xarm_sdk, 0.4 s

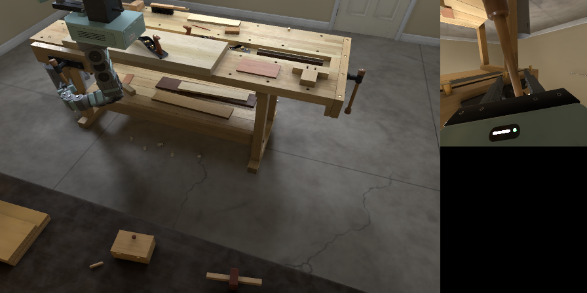R 675 -240 707, 67 -74 -10, 72 67 -18, 55. Base. Camera -929 1166 1993, 21 -65 -73, -95 -31 0
arm.set_servo_cartesian([674.5, -240.5, 707.3, -118.6, 77.9, -166.1])
arm.set_gripper_position(422)
base.move(0.0, 0.0, 0.0)

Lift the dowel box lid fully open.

arm.set_servo_cartesian([669.6, -180.9, 708.0, -233.6, 68.4, 77.1])
base.move(0.0, -0.1, 0.0)
